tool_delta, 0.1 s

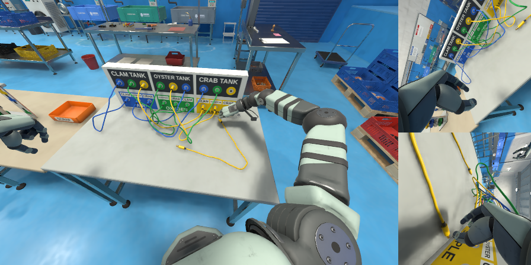R 135 505 571, -24 83 50, -93 -4 -37, 11, tips 12 23 104, 13 56 105, 6 36 62, -9 34 55. L -417 277 206, -20 98 2, -5 1 -100, 11, tips 13 -23 104, 13 -56 105, 6 -36 63, -8 -34 56. Base. Head -22 48. Camera 1359, 0 75 67, 100 0 0

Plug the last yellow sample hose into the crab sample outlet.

R510498513502499502501t500500500i499500500m500500500r500500500 L500500500500500500501t499500500i500500500m500500500r500500499 B500500500
